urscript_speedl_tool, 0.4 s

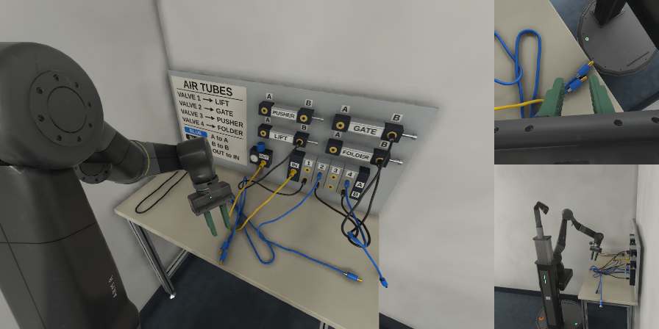R -75 505 370, 24 91 -35, -83 0 -56, 32. Base. Head -63 37. Camera 1417, 0 60 80, 100 0 0

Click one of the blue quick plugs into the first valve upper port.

speedl(in_tool([-0.043, 0.010, 0.088, -0.35, -0.03, 0.73]), a=5)
rq_move(180)
set_base([0.000, 0.000, 0.000])
set_head([0.00, 0.00])
